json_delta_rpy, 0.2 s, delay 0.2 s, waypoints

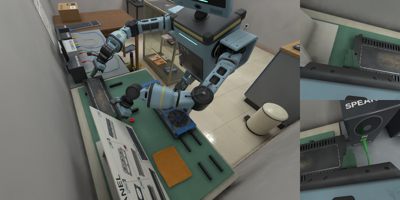R 743 -242 892, 65 -2 -76, -1 -100 2, 0. L 743 185 894, 66 2 -75, 0 -100 -2, 0. Base. Camera 788 614 1515, -36 -56 -75, -87 48 5

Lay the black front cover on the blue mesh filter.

{"right": {"position": {"x": -36.9, "y": 7.3, "z": 49.8}, "rotation": {"roll": 1.1, "pitch": 0.1, "yaw": 0.6}}, "left": {"position": {"x": -36.9, "y": -5.3, "z": 49.5}, "rotation": {"roll": -0.5, "pitch": 0.2, "yaw": -0.5}}, "base": {"forward": 0.0, "left": 0.3, "turn_left": 0.0}}
